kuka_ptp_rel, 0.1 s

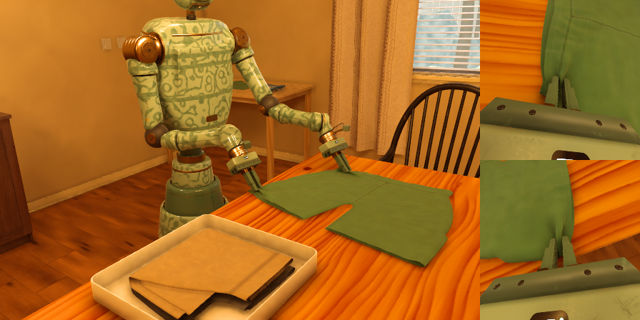R joints 8 1 -26 97 2 -76 55, 490 -116 778, 65 -5 -76, -7 -100 0, 11. L joints 31 9 -14 68 25 -59 23, 633 235 778, 64 -4 -76, -6 -100 0, 9. Torso joints 352. Base. Camera 1380 -1103 1332, -66 68 -32, 72 69 -3

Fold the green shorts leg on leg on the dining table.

R: PTP_REL {A1 0.07, A2 -0.26, A3 0.04, A4 -0.14, A5 0.04, A6 -0.12, A7 0.08}
R: GRIP(5.2)
L: PTP_REL {A1 -0.09, A2 -0.13, A3 -0.03, A4 0.03, A5 -0.01, A6 0.33, A7 0.02}
L: GRIP(3.8)
